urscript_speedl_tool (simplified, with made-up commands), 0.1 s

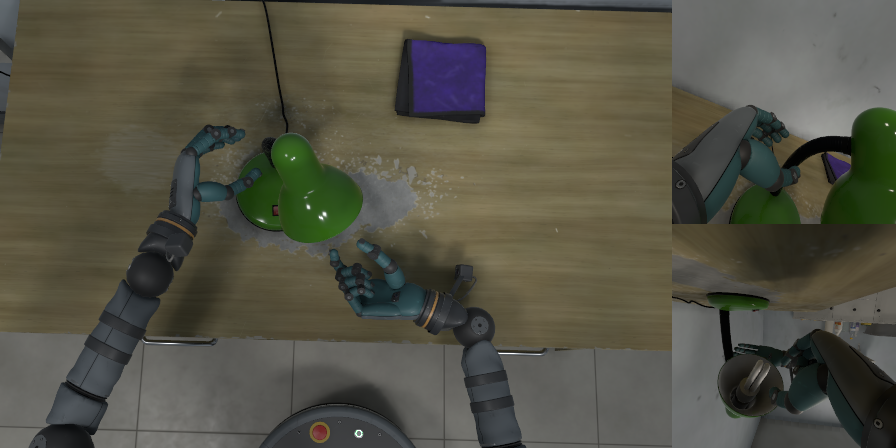R 22 1050 173, -57 -55 60, -77 61 -17, 23, tips 15 21 124, 15 73 125, 6 44 74, -10 40 66, -22 39 60. L -134 1013 311, 80 37 47, 41 22 -88, 46, tips 15 -16 124, 21 -77 125, 4 -77 125, -12 -78 122, -27 -79 109. Camera 1177, 0 98 20, 100 0 0

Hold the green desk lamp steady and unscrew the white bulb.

right: speedl(in_tool([0.053, 0.023, 0.087, -0.02, -0.01, 0.10]), a=5)
right: rq_move(208)
right: set_thumb([0.000, 0.000, 0.000])
right: set_index([0.000, 0.000, 0.000])
right: set_middle([0.000, 0.000, 0.000])
right: set_ring([0.000, 0.000, 0.000])
right: set_little([0.000, 0.000, 0.000])
left: speedl(in_tool([0.004, 0.001, 0.105, 0.03, 0.00, -0.02]), a=5)
left: rq_move(156)
left: set_thumb([0.000, 0.000, 0.000])
left: set_index([0.000, 0.012, 0.000])
left: set_middle([0.000, 0.012, 0.000])
left: set_ring([0.000, 0.012, 0.000])
left: set_little([0.000, 0.013, 0.000])
